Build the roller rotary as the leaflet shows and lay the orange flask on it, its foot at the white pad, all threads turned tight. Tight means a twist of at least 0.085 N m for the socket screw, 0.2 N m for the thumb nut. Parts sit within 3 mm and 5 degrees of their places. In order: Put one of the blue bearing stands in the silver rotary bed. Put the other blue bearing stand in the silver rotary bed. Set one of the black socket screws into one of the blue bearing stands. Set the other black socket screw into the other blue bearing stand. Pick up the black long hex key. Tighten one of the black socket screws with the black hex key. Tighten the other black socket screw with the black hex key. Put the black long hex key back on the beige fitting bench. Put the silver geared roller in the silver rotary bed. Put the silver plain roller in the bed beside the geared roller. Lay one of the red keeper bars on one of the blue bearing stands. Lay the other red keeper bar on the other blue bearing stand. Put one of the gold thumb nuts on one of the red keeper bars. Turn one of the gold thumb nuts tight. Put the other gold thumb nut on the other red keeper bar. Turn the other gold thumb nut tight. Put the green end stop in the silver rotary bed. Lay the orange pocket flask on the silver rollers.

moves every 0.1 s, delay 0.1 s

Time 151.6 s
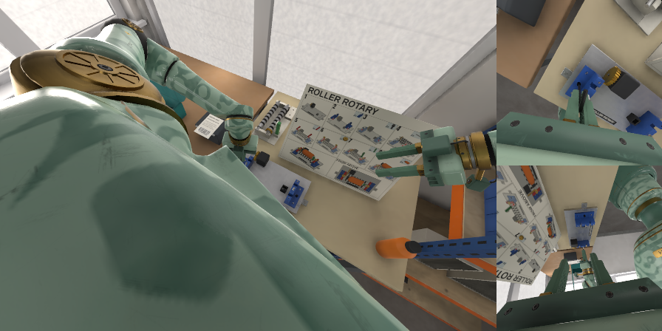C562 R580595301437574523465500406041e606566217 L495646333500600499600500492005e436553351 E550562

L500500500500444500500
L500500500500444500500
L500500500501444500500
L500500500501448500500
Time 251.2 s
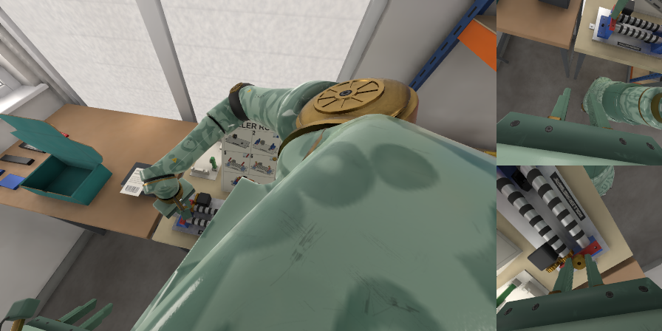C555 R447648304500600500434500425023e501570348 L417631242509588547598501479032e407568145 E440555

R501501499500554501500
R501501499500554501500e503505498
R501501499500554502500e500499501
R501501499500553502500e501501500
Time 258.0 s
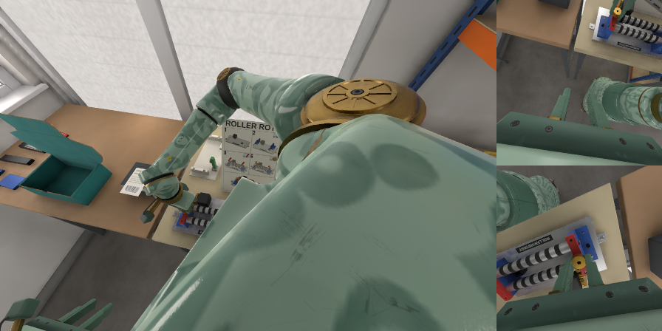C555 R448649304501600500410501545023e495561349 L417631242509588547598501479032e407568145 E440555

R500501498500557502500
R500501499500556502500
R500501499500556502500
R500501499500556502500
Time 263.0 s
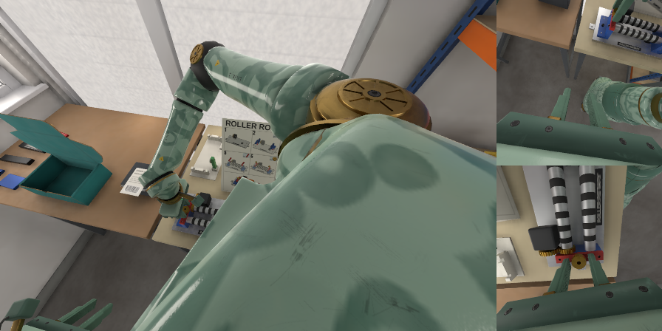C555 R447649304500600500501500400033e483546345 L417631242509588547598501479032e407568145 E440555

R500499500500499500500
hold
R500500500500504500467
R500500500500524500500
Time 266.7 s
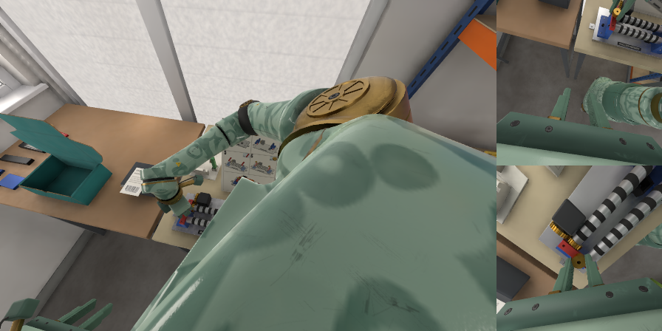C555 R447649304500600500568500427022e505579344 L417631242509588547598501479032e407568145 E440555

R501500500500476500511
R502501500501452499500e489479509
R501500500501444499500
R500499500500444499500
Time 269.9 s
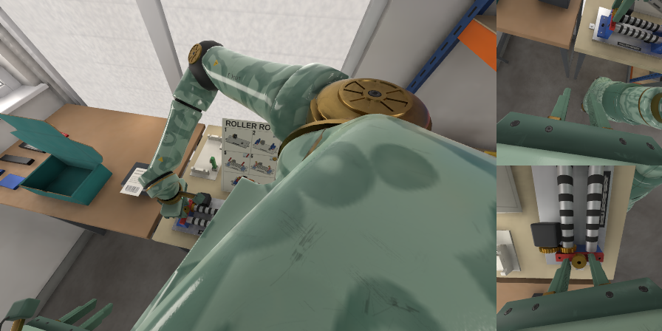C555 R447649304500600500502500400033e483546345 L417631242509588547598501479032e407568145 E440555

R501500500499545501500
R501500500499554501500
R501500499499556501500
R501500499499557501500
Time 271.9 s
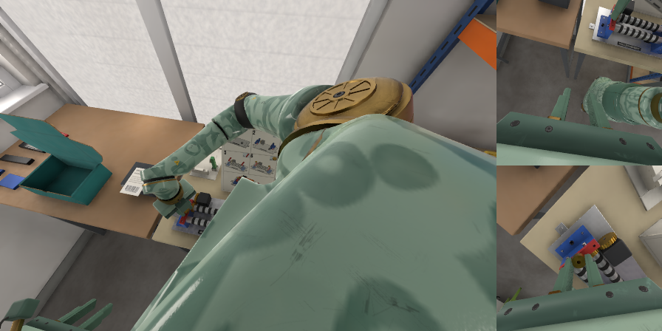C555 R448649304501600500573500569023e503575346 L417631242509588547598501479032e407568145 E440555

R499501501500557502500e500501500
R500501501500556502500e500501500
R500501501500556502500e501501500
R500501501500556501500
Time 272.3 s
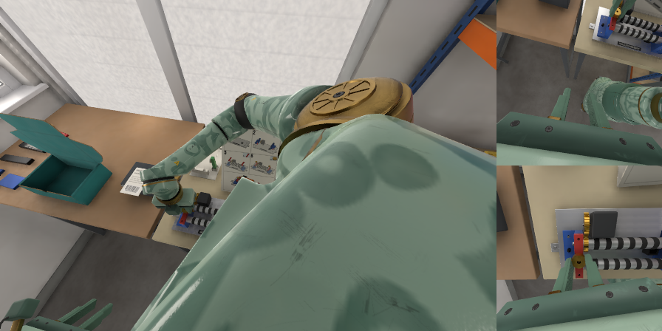C555 R447649303500600500598500480022e503575346 L417631242509588547598501479032e407568145 E440555

R501501501500552501500
R502501501500533501500
R502501500
hold
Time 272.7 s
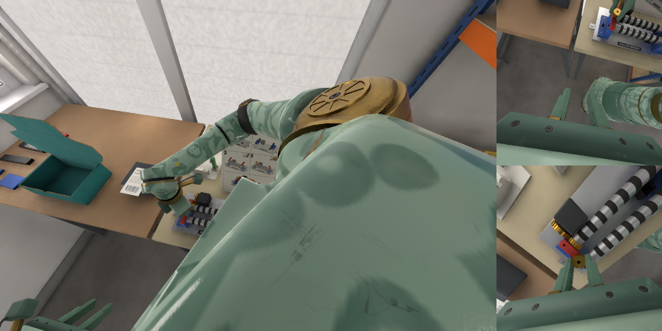C555 R447649304500600500569500428022e505579344 L417631242509588547598501479032e407568145 E440555

R502501500501500500500
hold
hold
R501500500500500500500
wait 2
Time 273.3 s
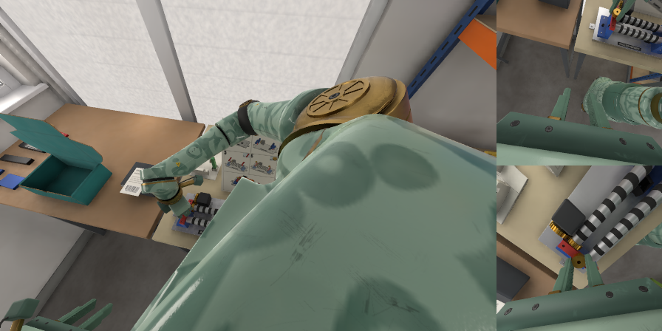C555 R447649304500600500568500426022e505579344 L417631242509588547598501479032e407568145 E440555

hold
R500500500500500500500
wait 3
R501500500500496500511
R501500500501476500500
R501501500501456500500
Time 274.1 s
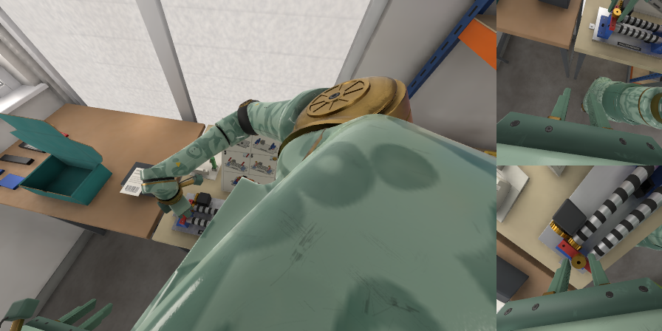C555 R447649304500600500578500438033e504578345 L417631242509588547598501479032e407568145 E440555

R501500500500448499500
R501499500500447499500
R500499500500446499500
R500500500500446499500
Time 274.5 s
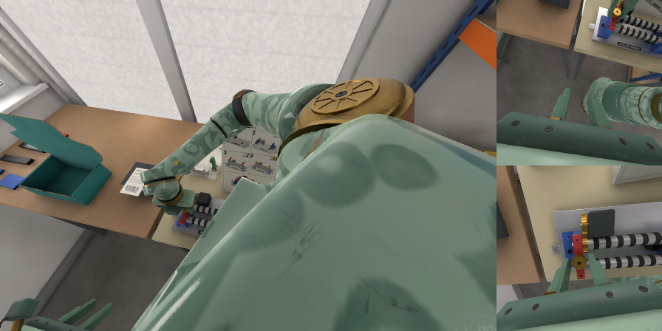C555 R447649304500600501599500514033e501572347 L417631242509588547598501479032e407568145 E440555

R500499500500447499500
R501499500500447499500
R501499500500446499500
R500499500500446499500e488482502
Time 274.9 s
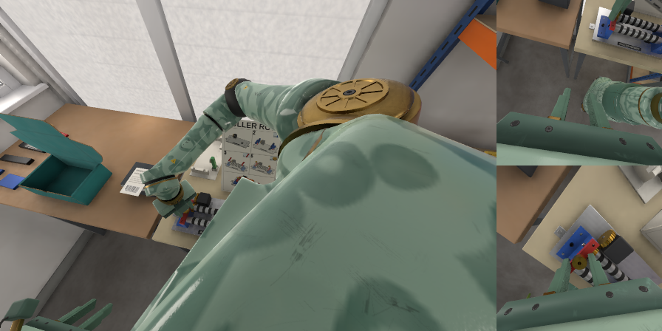C555 R448649304500600500566500575033e498567348 L417631242509588547598501479032e407568145 E440555

R499499500500447499500
R499499501500447499500
R500499501500446499500
R500500500501446499500
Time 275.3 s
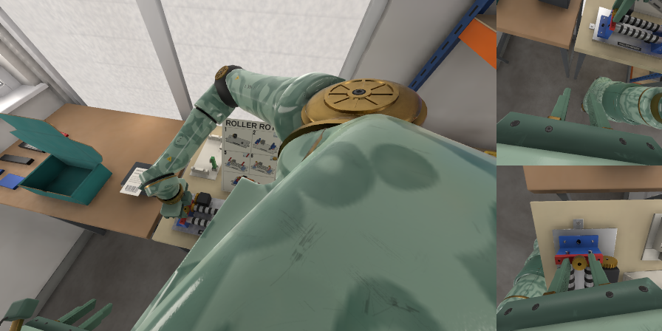C555 R447649304500600500490500599033e493559349 L417631242509588547598501479032e407568145 E440555

R500500500501447499500
R500499500500447499500
R500499500500446499500
R500499500500446499500
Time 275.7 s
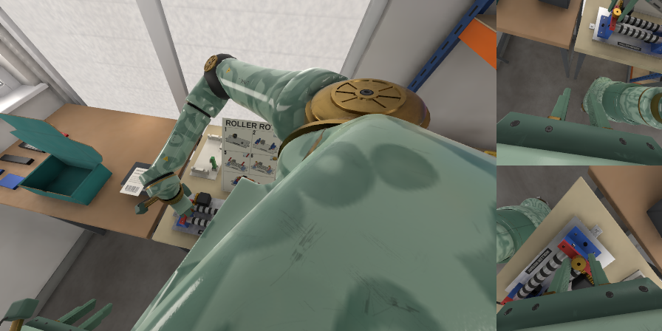C555 R448649304499600500420499561033e489553348 L417631242509588547598501479032e407568145 E440555

R500499500500447499500
R499499500501447499500e491490495
R500499500501447498500e496495498
R500499500501446498500e498498499
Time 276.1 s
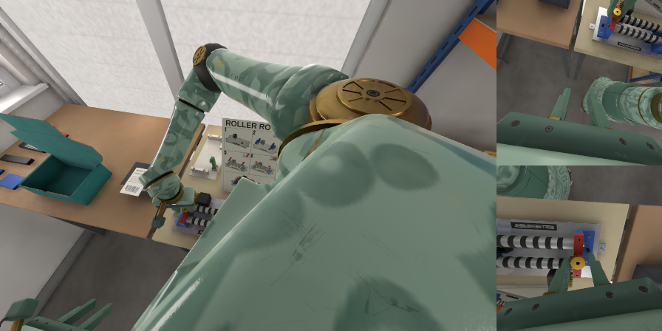C555 R447649304500600500404500473033e484547346 L417631242509588547598501479032e407568145 E440555

R500500500500446499500e500501500
R500500499500450499500e502503501
R501500500500470499500
R501500500500490500500
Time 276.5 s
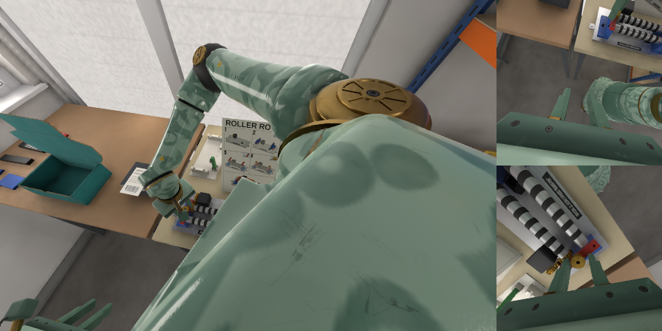C555 R447649304500600500441500419033e484547346 L417631242509588547598501479032e407568145 E440555

hold
hold
R500499500500522500467
R500500500500544500500
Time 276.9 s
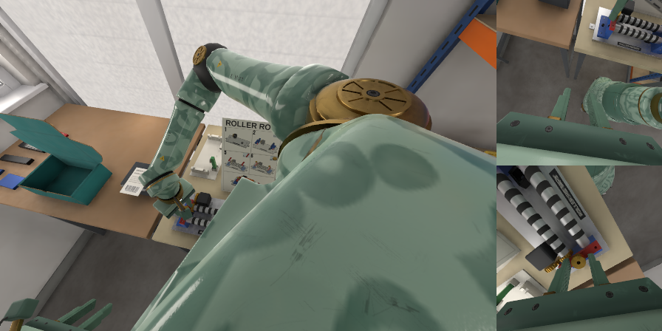C555 R448649304500600500432500427023e485548347 L417631242509588547598501479032e407568145 E440555

R500500499500552501500
R500500498500553502500
R500500498499553502500
R500500498499552502500
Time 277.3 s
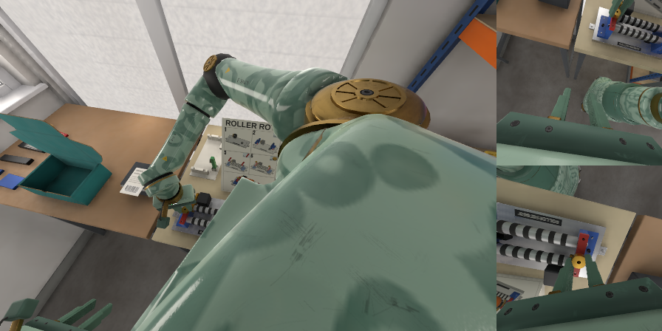C555 R448649304501600501401501487023e488553348 L417631242509588547598501479032e407568145 E440555

R500500498499552502500
R499501498499553502500
R499501498500553503500
R499501498500552503500
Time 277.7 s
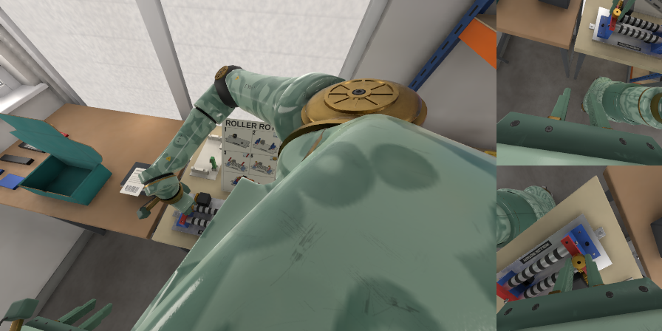C555 R448649304501600500421501562023e493559349 L417631242509588547598501479032e407568145 E440555

R499501498500552503500
R499501498500553502500
R498501498500553502500
R498501499500549502500
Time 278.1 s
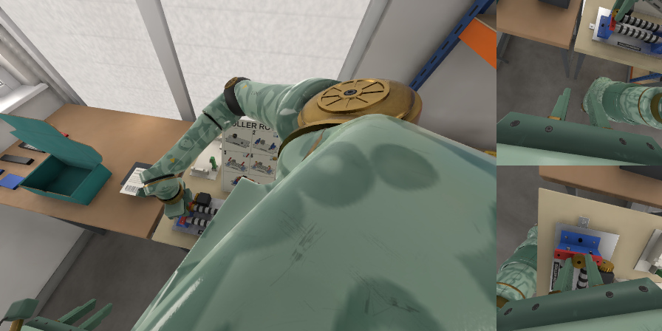C555 R448649304501600500489500599022e497566348 L417631242509588547598501479032e407568145 E440555

R498501499500530502500
R498501499500511502500
hold
hold
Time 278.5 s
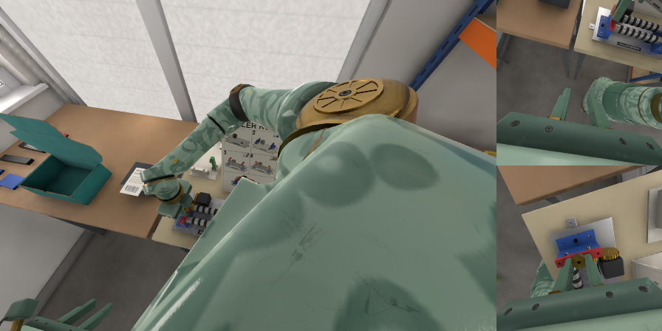C555 R448649304501600500526500597022e500570348 L417631242509588547598501479032e407568145 E440555

R499501500500507501500
R499501499500515501500
R499501499501518501500
R499501500501518501500
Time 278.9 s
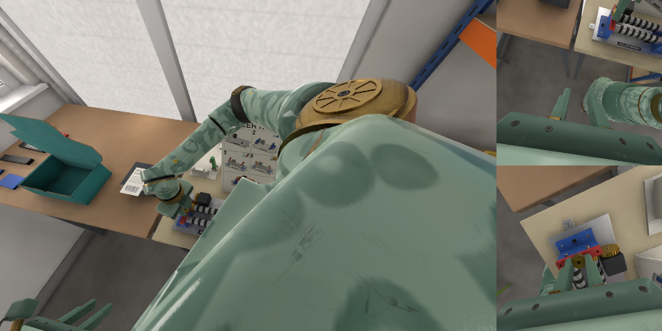C555 R448649304501600500543500590022e501572347 L417631242509588547598501479032e407568145 E440555

R499501500500518501500
R499501500500519501500
R499501500500519501500
R499501500500518501500
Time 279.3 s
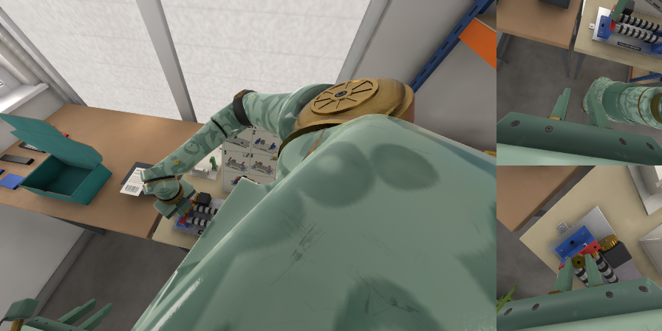C555 R448649304501600500563500577022e502574347 L417631242509588547598501479032e407568145 E440555

R499501500501518501500
R499501500501518501500e500500500
R499501500500518501500
R499501500500518501500
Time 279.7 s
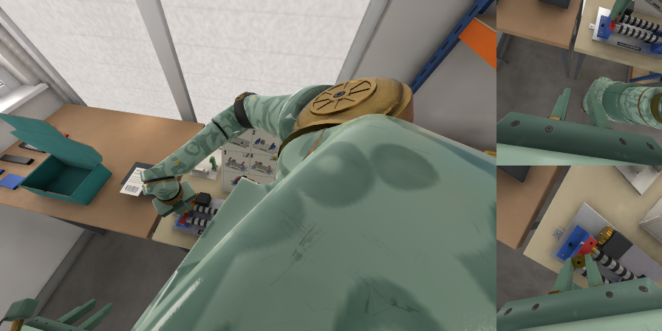C555 R448649304501600500582500557022e503575346 L417631242509588547598501479032e407568145 E440555

R499501500500518501500e501501500
R500501500500519501500e499497501
R500501500500519501500
R500501500500518501500
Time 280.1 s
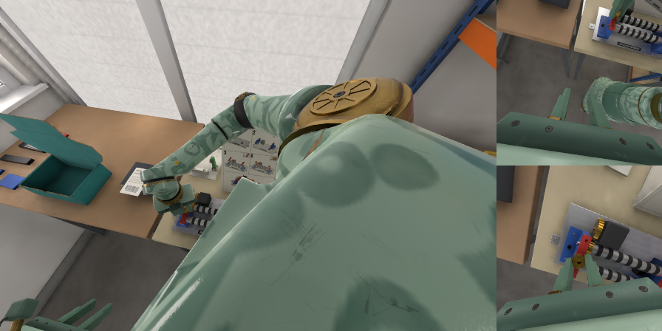C555 R448649303501600500595499532022e503575346 L417631242509588547598501479032e407568145 E440555

R500501501500518501500e501501500
R500501501500518501500
R500501501501518501500e501500500
R500501501501518501500
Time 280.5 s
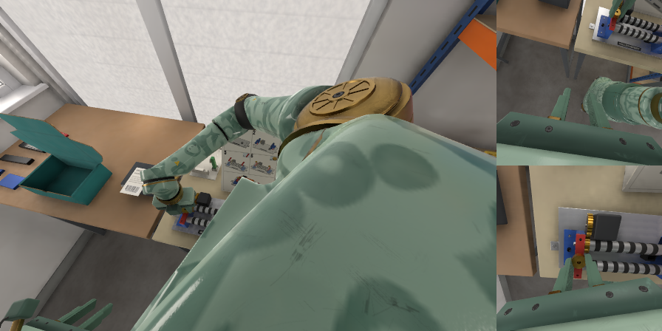C555 R447649304500600500600500502022e503576346 L417631242509588547598501479032e407568145 E440555

R500501501500518501500e501501500
R500501501500518501500e500499501
R501501501500519501500
R501500501500518501500e501500501
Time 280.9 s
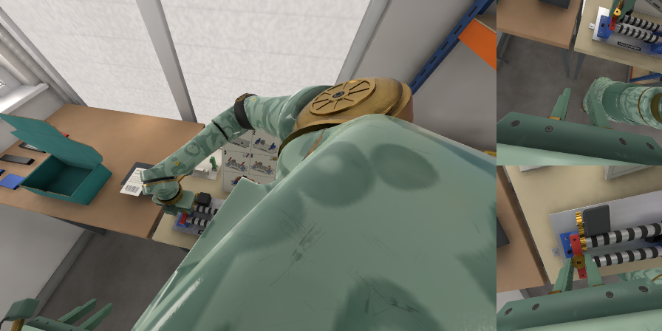C555 R447649304500600500597500475022e503576346 L417631242509588547598501479032e407568145 E440555

R501500501500513501500
R501500501500509501500e499498501
R501500500500498500500e500500500
hold
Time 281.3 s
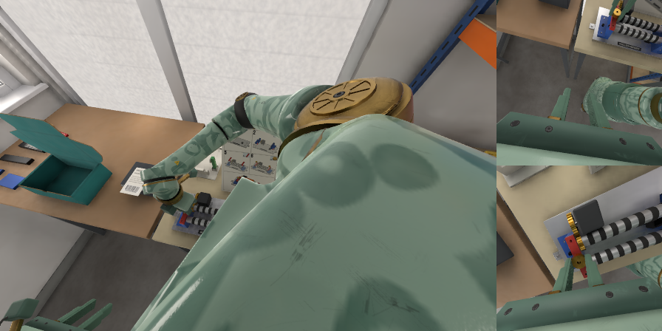C555 R447649303500600500594500465022e503575346 L417631242509588547598501479032e407568145 E440555

hold
hold
hold
R501500501500505500500
R502501501501510500500
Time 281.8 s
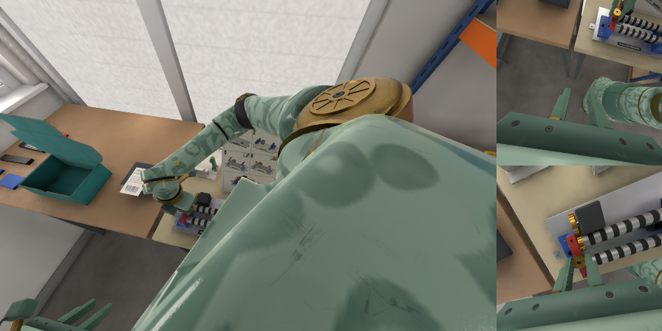C555 R447649303500600500594500466022e503575346 L417631242509588547598501479032e407568145 E440555

R502501501501508500500
hold
hold
R501500500500500500500
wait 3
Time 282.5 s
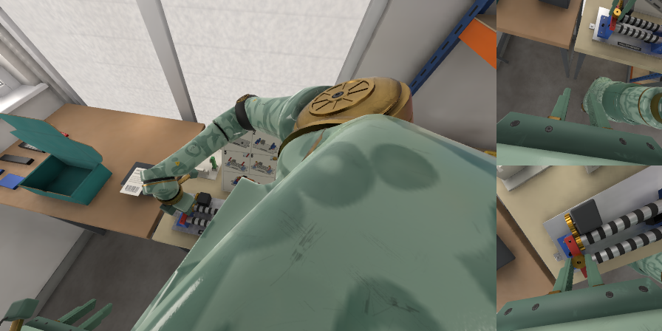C555 R447649303500600500591500459022e504576346 L417631242509588547598501479032e407568145 E440555

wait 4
R501500500500500500512
hold
R500499500
hold
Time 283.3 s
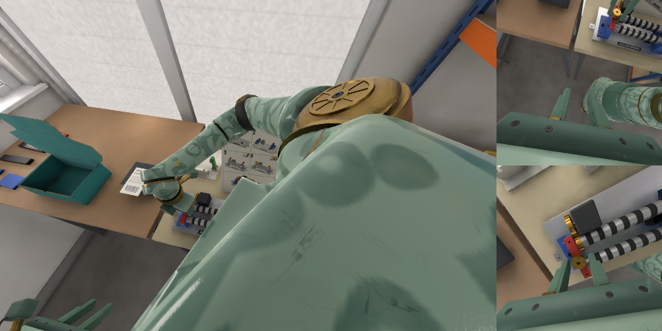C555 R447649303500600500591500459034e504576346 L417631242509588547598501479032e407568145 E440555

hold
hold
R502489502500501500500
R506479506
R517476518
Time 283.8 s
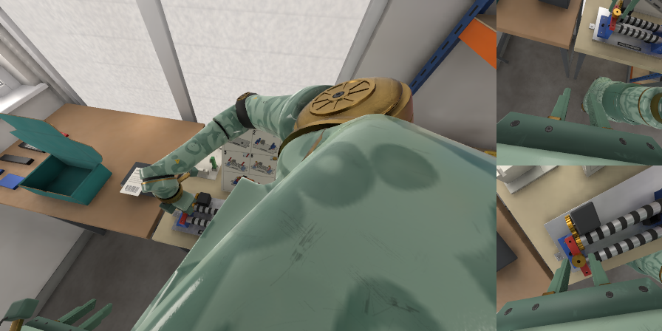C555 R448645304500600500591500458034e504575346 L417631242509588547598501479032e407568145 E440555

R527478530
R533481537
R536485540
R534487538
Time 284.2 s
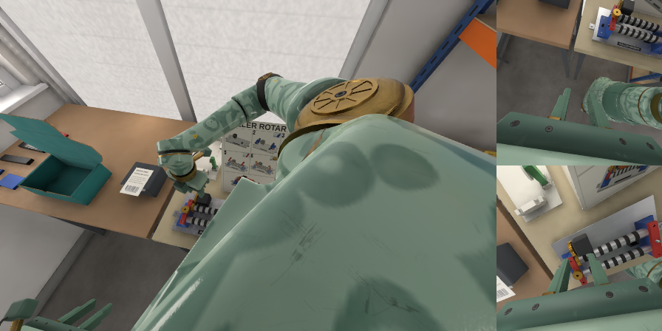C555 R462636320499600500591501458034e522565356 L417631242509588547598501479032e407568145 E440555

R530489532
R522492524500501499500
R514494516
R509496510
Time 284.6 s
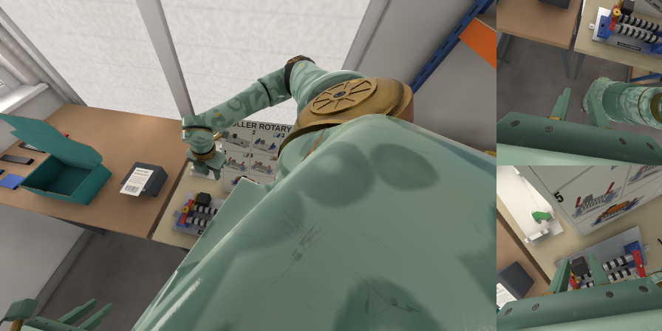C555 R471632330500600500590500457034e534559359 L417631242509588547598501479032e407568145 E440555

R505498506
hold
hold
hold
B502500503
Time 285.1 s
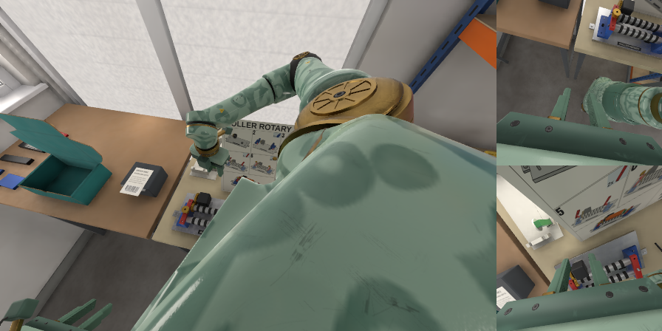C555 R473632332500600500590500457034e537557359 L417631242509588547598501479032e407568145 E440555

B506501513
B512503525
B518504537
B522505547
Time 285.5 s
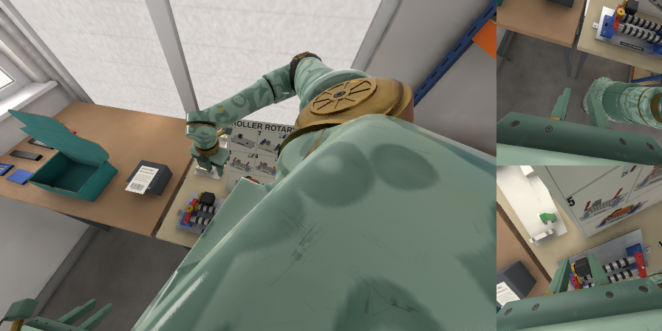C555 R472632332500600500590500457034e536557359 L417631242509588547598501479032e406568145 E440555

B525507553
B527507555
B526506554
B523506549
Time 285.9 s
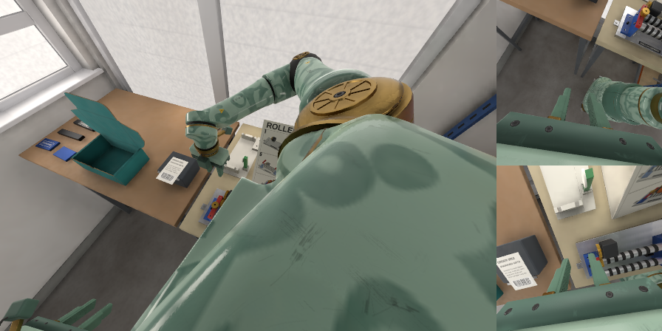C555 R473632332500600500590500457034e537557359 L417631242509588547598501479032e407568145 E440555

B519505541
B514503529
B508502516
hold
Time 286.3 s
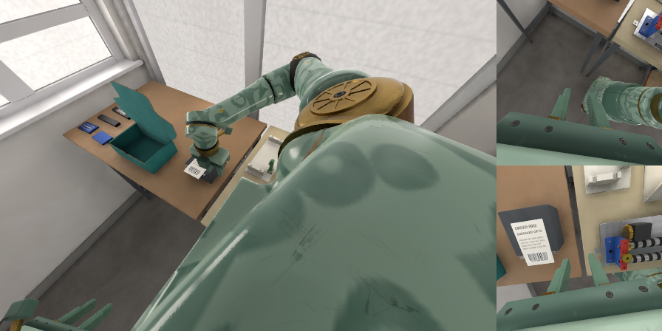C555 R473632332501600500590500457034e538557359 L417631242510587547598501479032e408568145 E440555

R502499500
hold
hold
hold
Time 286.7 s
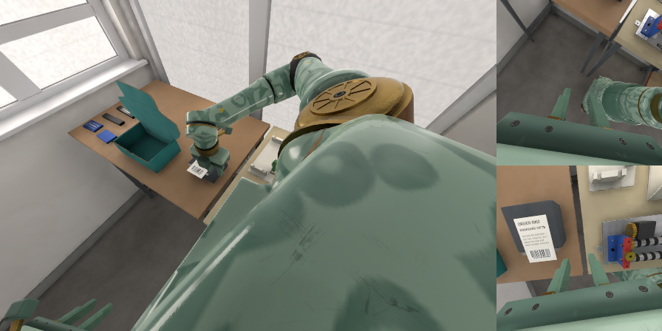C555 R473631333500600500590500457034e537557359 L417631242509588547598501479032e407568145 E440555

R510502507500492500508 L488497493500493500500
R522504514500483500500 L475493485500485500500
R533507522500474500500 L462490477501477500500
R541509527500467499500 L452488471501471500500
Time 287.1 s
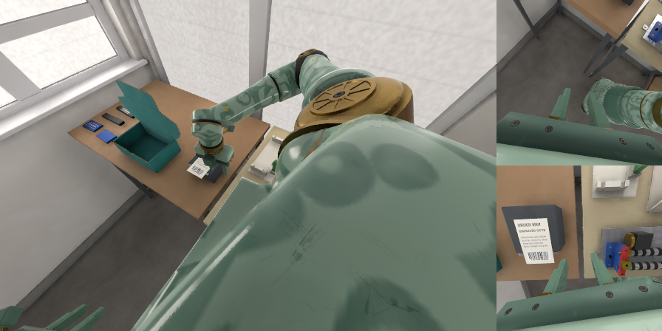C555 R479633337500600500597500474042e546553359 L409629238502587548600501494032e409564138 E440555

R545510531500464499500 L449488469501469500500
R547510532500463499500 L452489471501471500500
R547510532500463499500 L463491477500477501500
R547510531499462499500 L475493484500484501500
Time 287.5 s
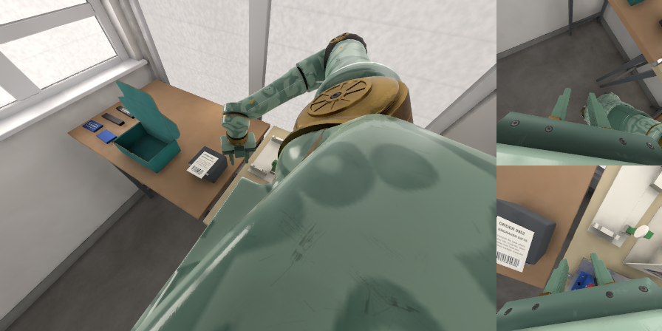C555 R496637349500600500598500521042e558546357 L390625227484587547594499534032e412559131 E440555

R547510532499462499500 L485496491500491500500
R547510532500462499500 L491498495500495500500
R547509532500462500500
R546509532500462500500
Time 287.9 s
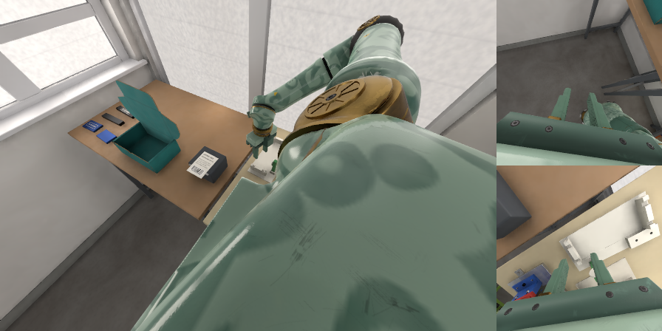C555 R516642363500600500571500571042e569538353 L382623222476587544587500549032e413557130 E440555

R547510531500463499500
R547510531500462499500
R546509532499462500500
R546509532499462499500
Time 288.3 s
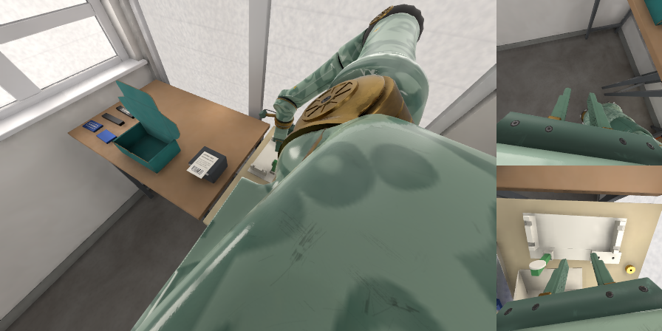C555 R536646377500600500521500598042e572534350 L382623222476587544587500549032e413557129 E440555

R545509531500462499500
R544509529500463500500
R543509528500465500500
R539509527500467500500
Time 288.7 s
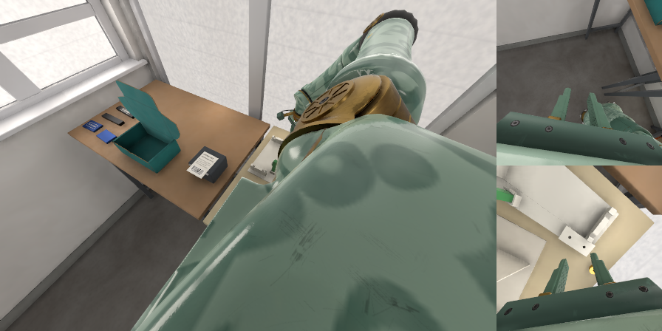C555 R556651390500600499466501594042e571537351 L382623222476587544587500549032e413557129 E440555

R528510521500475500500
R516511513500484500500
R508510506500492499500
R503508501
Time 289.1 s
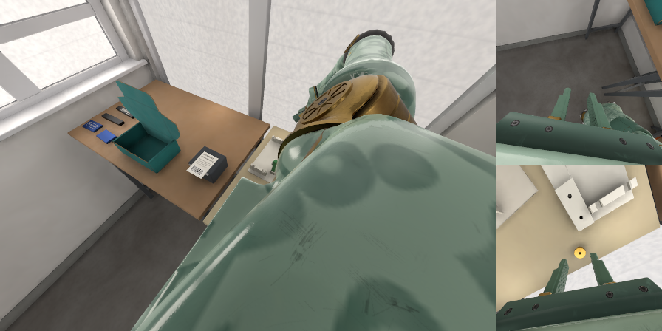C555 R570656400500600499433500574042e565547353 L382623222476587544587500549032e413557129 E440555

hold
R500502500
R500500500
hold
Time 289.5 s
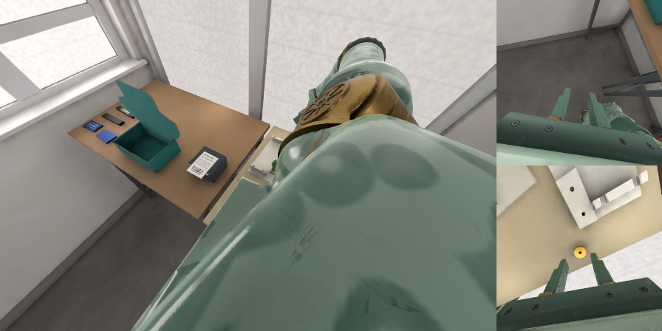C555 R570658400501600500432501574042e565548354 L382623222476587544587500549032e413557130 E440555

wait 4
R500500500
hold
hold
hold
R499502500
R498504500
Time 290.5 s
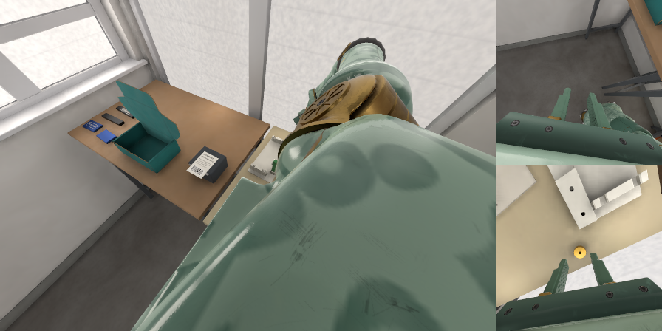C555 R570658400501600500432501574042e565548354 L382623222476587544587500549032e413557130 E440555

R498505499
R498505499
R498505499501500501500
R499505499
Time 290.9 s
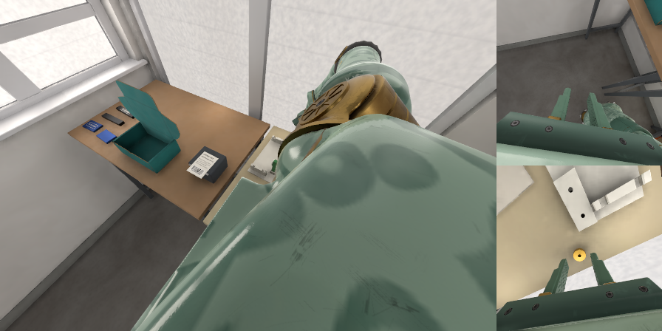C555 R569660400501600500432501574042e564550354 L382623222476587544587500549032e413557129 E440555

R499505499
R499505500
R498505500
R499505500
